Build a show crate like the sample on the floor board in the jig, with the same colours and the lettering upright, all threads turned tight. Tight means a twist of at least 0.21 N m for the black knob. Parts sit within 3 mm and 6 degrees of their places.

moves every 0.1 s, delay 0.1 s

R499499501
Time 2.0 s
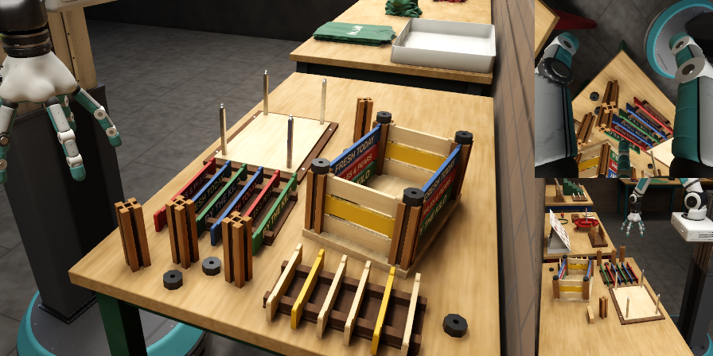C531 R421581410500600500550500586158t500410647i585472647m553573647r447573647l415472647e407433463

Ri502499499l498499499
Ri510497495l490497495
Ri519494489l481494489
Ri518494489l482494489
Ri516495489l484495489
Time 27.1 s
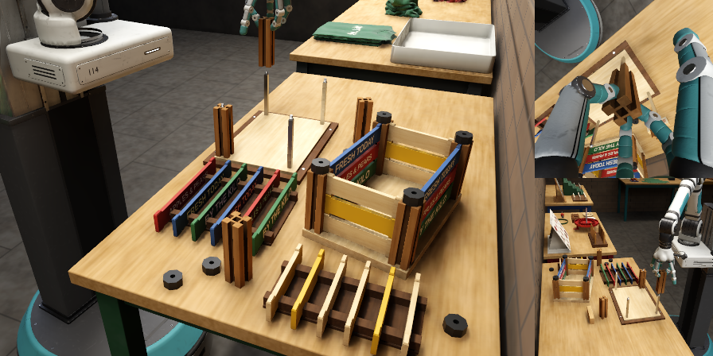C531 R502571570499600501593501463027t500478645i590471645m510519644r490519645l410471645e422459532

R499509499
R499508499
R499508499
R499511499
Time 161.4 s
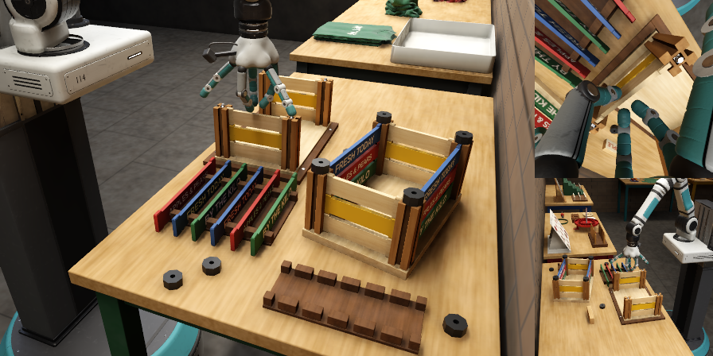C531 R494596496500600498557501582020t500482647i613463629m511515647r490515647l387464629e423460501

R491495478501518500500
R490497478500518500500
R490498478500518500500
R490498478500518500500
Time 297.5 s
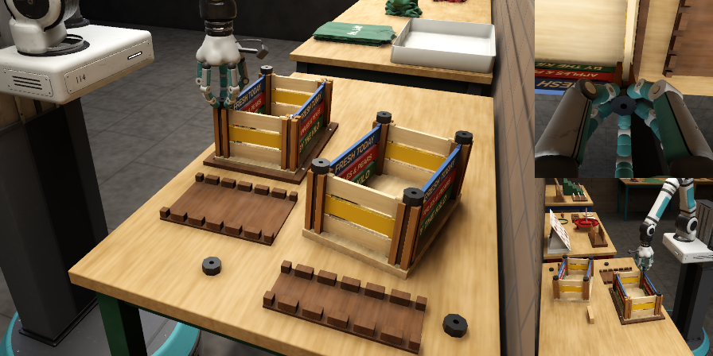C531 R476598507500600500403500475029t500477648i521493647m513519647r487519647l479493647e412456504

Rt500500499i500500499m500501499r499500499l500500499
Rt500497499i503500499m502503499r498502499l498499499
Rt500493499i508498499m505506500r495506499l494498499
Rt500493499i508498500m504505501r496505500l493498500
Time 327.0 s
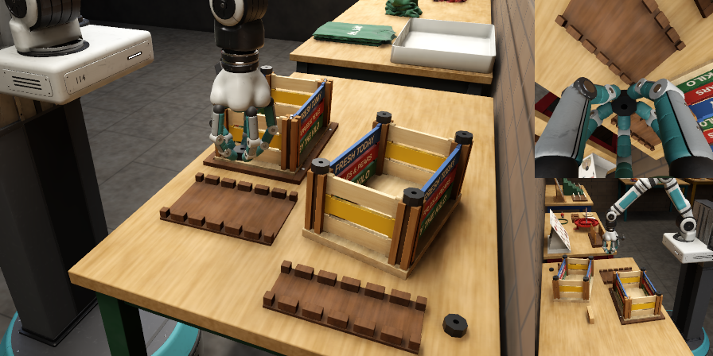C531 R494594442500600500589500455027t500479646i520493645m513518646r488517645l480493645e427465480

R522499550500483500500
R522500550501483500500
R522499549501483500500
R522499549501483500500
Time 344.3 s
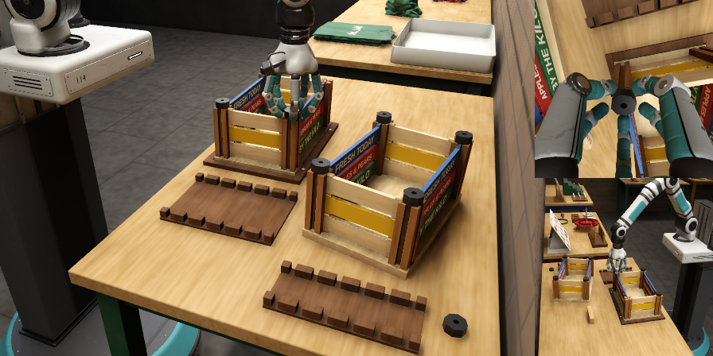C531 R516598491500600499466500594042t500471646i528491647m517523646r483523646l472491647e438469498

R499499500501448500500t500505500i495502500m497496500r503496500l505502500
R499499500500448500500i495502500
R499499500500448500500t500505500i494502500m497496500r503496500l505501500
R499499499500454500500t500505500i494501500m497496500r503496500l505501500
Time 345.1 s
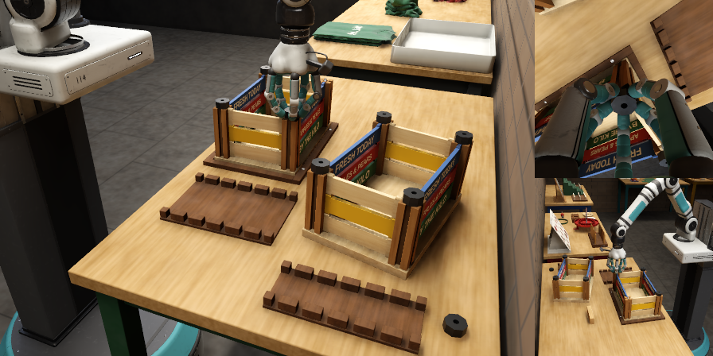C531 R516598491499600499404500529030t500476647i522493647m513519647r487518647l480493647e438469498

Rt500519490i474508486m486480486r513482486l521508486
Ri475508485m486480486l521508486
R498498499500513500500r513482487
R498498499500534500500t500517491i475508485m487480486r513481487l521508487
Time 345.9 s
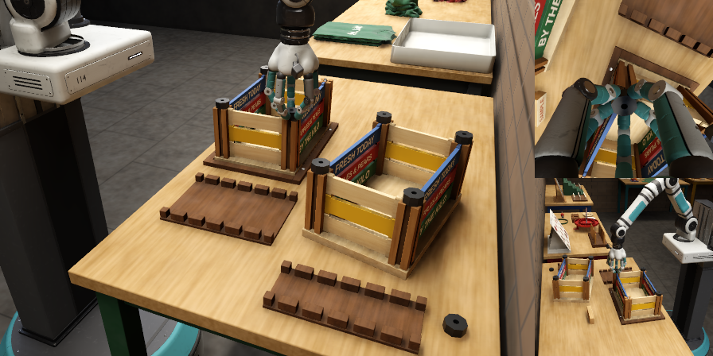C531 R516598491500600499456500590026t500479646i520494646m512517646r488517646l481493646e438469498

R499498500500552500500i469510478
R499498500500551499500m484473480
R499498500500551499500
R499498500500552500500
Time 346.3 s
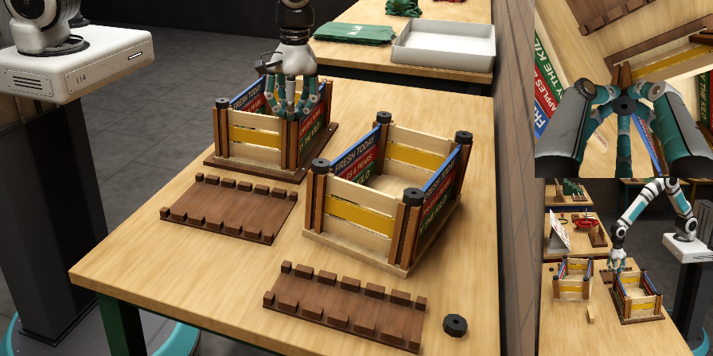C531 R516598491499600500541501591025t500479646i519494646m511517646r488516646l482493646e438469498

R499498500500552500500
R499498500500552499500
R499498500499552499500
R499498500499551500500
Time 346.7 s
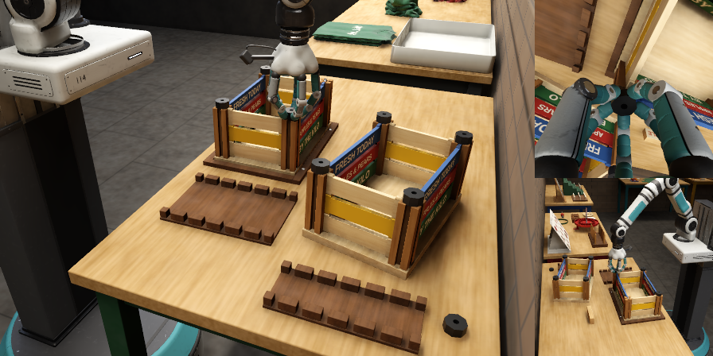C531 R515598491499600499590501544025t500479646i519494646m511517646r488516646l481493646e438469498

R499498500500551500500
R499498500500552499500m486473480l528511480
R499498500500552499500
R499498500499552499500
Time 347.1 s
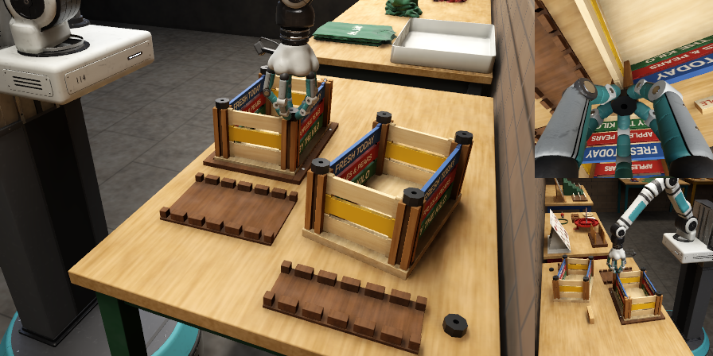C531 R515598491499600500591501459025t500479646i519494646m512517646r488516646l481493646e438469498

R499498500499552500500
R499498500500552500500
R499498500500552499500
R499498500499551499500
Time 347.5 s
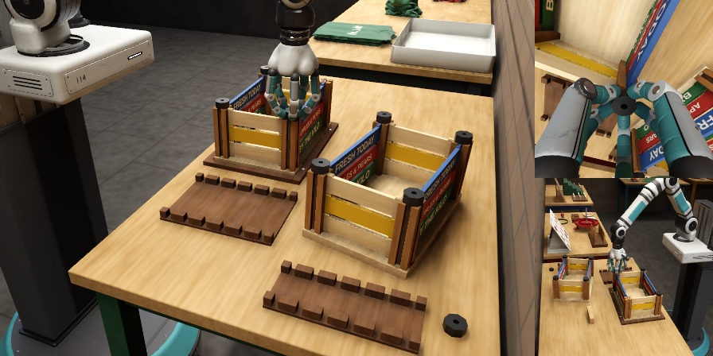C531 R515598491500600500536500407025t500479646i519494646m512517646r488517646l481493646e438469498

R499498500499551500500
R500498500500552500500
R499498500500552499500
R499498499500552500500
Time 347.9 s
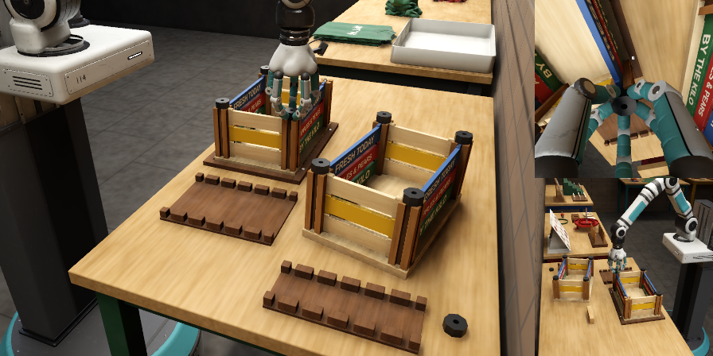C531 R515599491500600500460500408025t500479646i519494646m512517646r488517646l482493646e438469498

R499498499500552500500
R499498499499552500500t500522487i470509480m485474481r515476482l527510481
R499498500499551500500t500511495i484505492m493486493r508488493l514505493
R499498499500551500500t500499500i499500500m500499500r501500500l501500500
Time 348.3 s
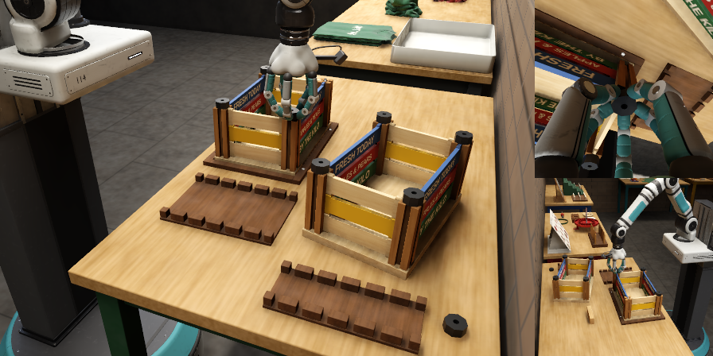C531 R516599491499600499411499454026t500479646i520494647m512518646r488517646l481493646e439469498

R499498499500538500500i501500500m500500499r500501500l499500500
R499498499500518500500m500500499
Rt500500499i500500499m500500499r500500499l500500499
Rt500499499i501500499m500501499r499500499l500499499
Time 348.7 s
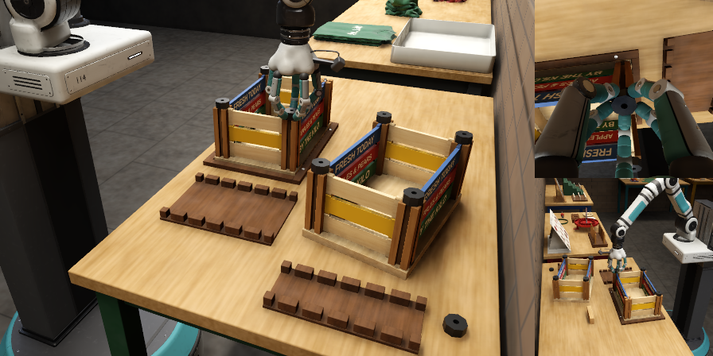C531 R516598491499600500401499488030t500477646i521493647m513519646r487520647l479493647e439469498

R498499500t500495499i505499499m503504499r497503499l495498499
Rt500494500i507498500m504505500r495504500l493497500
Ri506498500m504504501r496504500
R499499499500491500500t500498501m502502501r498502501l497499501
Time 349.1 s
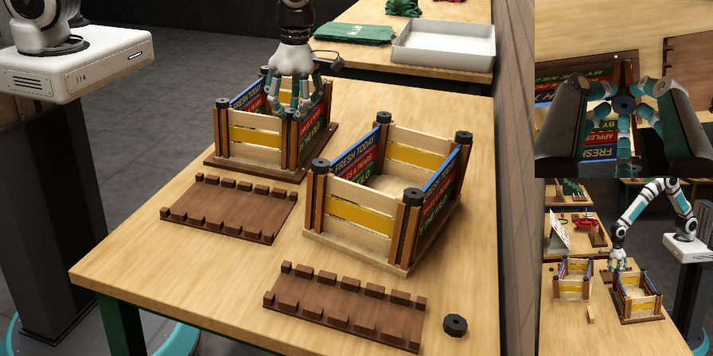C531 R516598491499600500401499486041t500471646i527491646m517523646r483523646l473491646e438469498

R499499499500472500500i501500500
R498499499500456500500
R498499500500449500500
R499499500501448500500
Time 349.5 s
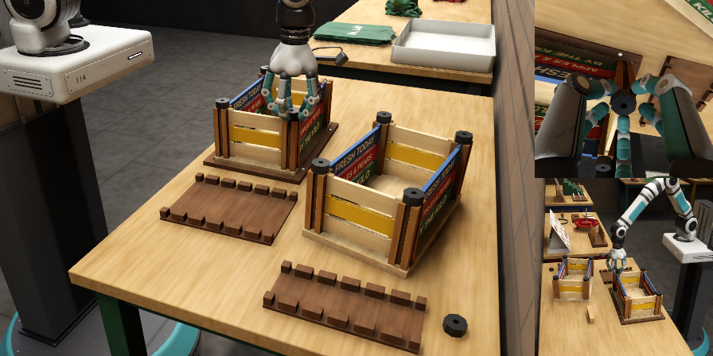C531 R516598491499600499423499436042t500471647i528491646m517524646r483523647l473491647e438469498

R499499499501448500500
R499499499500448500500
R498499500500448500500
R498499500500449500500
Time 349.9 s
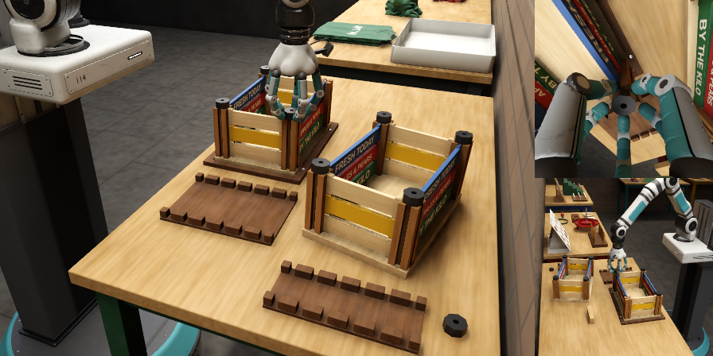C531 R515598491500600499501499400042t500471647i528491646m517524646r483523647l473491647e438469498

R499499499500449500500
R499499499501448501500
R499499499501448501500
R499499499500448500500
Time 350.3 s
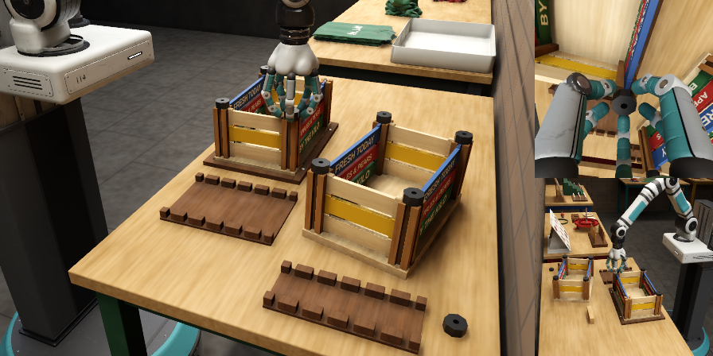C531 R516598491499600500564500423042t500471647i528491646m517524646r483523647l473491647e439469498

R499499500500448500500
R499499500500449500500
R499499500500449500500
R498499499501448500500
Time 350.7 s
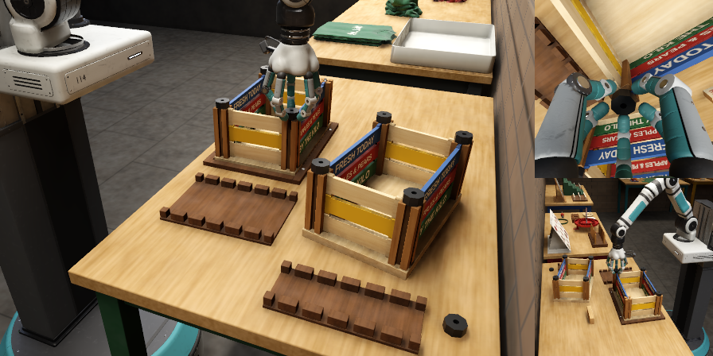C531 R516598491500600499600500501042t500471647i528491646m517524646r483523647l473491647e438469498

R498499499501448501500
R499499499500449500500
R499499500500449500500
R498499500500448500500
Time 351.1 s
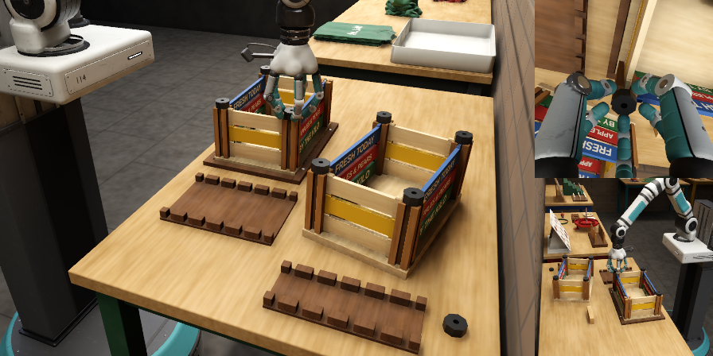C531 R516598491499600500577501564042t500471647i528491646m517524646r483523647l473491647e438469498

R499499500500448500500
R499499499500448500500
R499499499500448500500
R498499499500449500500
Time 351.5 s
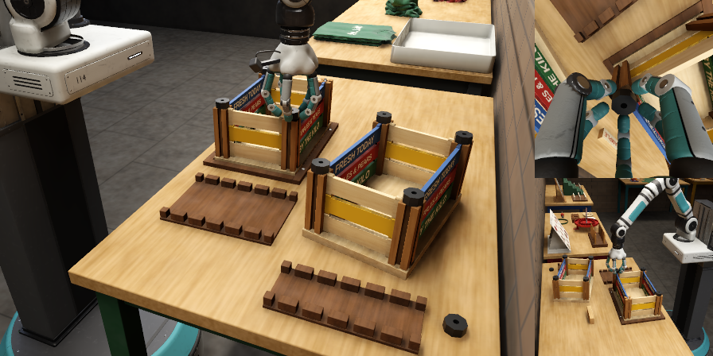C531 R516598491500600499509501600042t500471647i528491646m517524646r483523647l473491647e438469498

R498498500500449500500
R499498500500448501500t500503500i498500500m499498500r502497500l503501500
R499499500500448501500t500505500i496501500m498496500r503496500l505502500
R499500499501448500500t500505500i496501500r503496500
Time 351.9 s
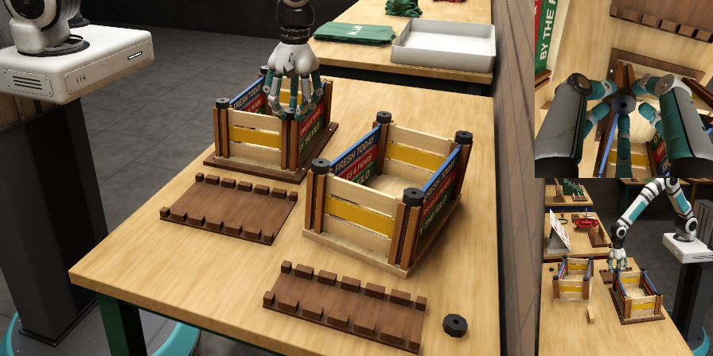C531 R516598491499600499429500570036t500474647i526492646m516522646r485521647l476492647e439469498

R498499499501448500500t500505500i496501500m497496500r503495500l505502500
R498499499500457500500t500505500i496501500m497496500r503495500l505502500
R499499500500477500500t500505500i496501500m497496500r504495500l505502500
Rt500501500i496501500m497496500r501499499l500501499
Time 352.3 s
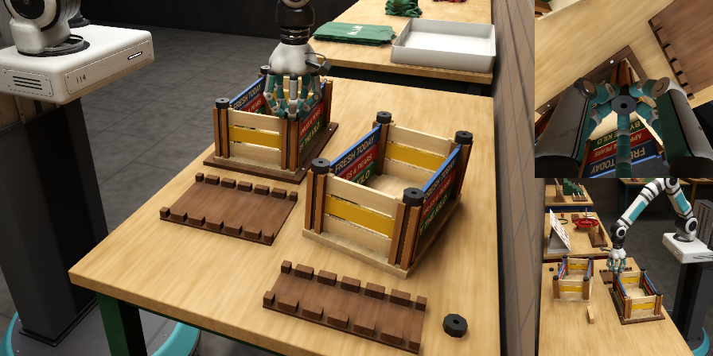C531 R516598491499600499404500528028t500479647i522493647m514519647r487517648l479492648e438469498

Rt500503499i497501499m498497499r504496498l505502498
R498499499500500500500t500512494i485505492m490486491r511486490l517506491
R499499499500508500500t500518490i478507486m486480485r516479485l525509485
R499499499500528500500
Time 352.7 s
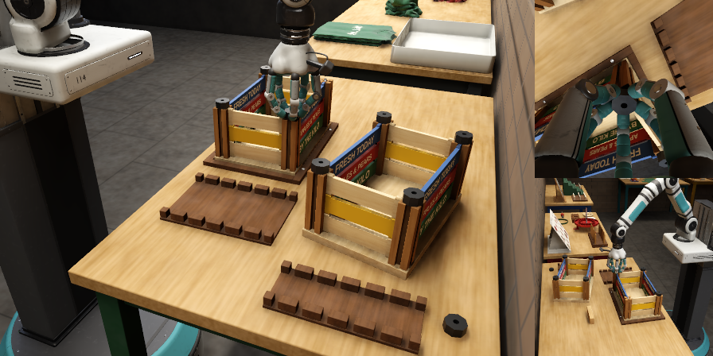C531 R516598491499600499405499532025t500480647i521493646m513517647r488516647l480493647e439469498

R498499499500545499500r514480486
R498498499500551499500t500517490i478507487m484481485r514479485l524509485
R498498499500552500500t500519488i475508484m482479483r516477482l527510482
R499498500500552500500t500522486i473509481m481477480r518475479l529511479
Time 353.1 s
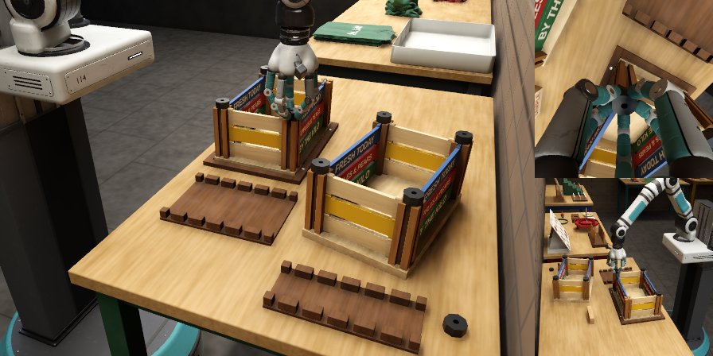C531 R516598491499600500459500591025t500480646i520494646m513517646r488516647l481493646e438469498

R499498500499552500500i471509480m480476479r519473478l530511478
R498498500499551500500
R498498500500551500500
R498498500500552499500
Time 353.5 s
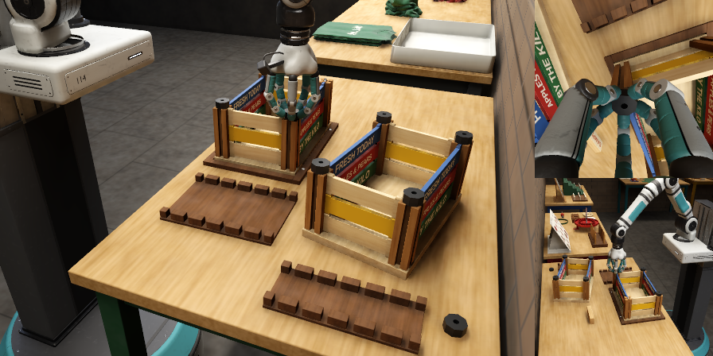C531 R516599491499600500535500594024t500480646i520494646m513516646r488516646l481492646e438469498

R499498500499552500500
R499498500499552500500
R499498500500552500500
R499498500500552499500
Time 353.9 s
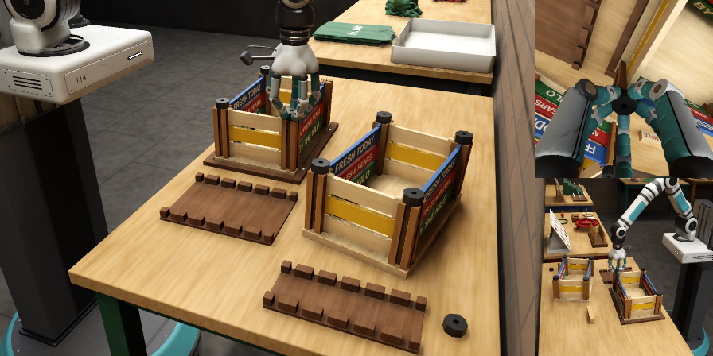C531 R515599491499600499587501550024t500480646i520494645m513516646r488516646l481492646e439469498

R499498500500552499500
R499498500500552500500
R499498500500552500500
R499498500500551500500
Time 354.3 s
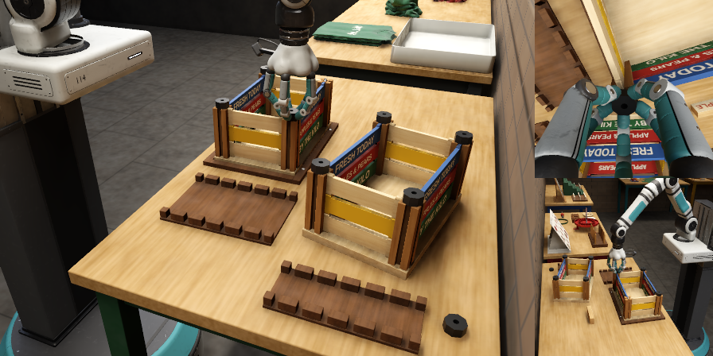C531 R515599491499600500597501474024t500480646i520494645m513516646r488516646l481492646e438469498

R500498500500551500500i472508481m479477479r518474478l529513479
R500497500500552500500
R499497500499552499500
R499498500499552499500
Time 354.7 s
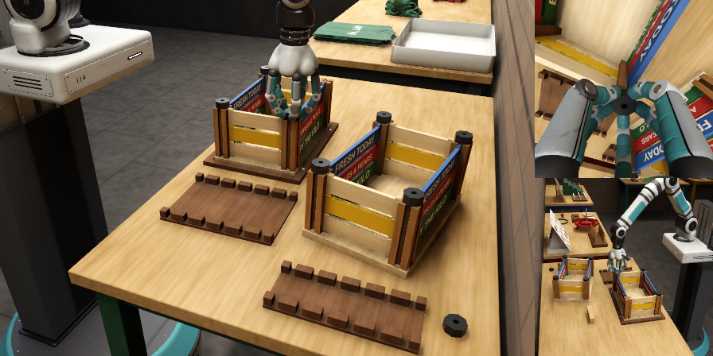C531 R515599491499600499551500414024t500480646i520494645m513517646r488516646l481493646e438469498

R499497499500552500500
R499497499500552500500
R499497499500552499500
R499497499500552499500
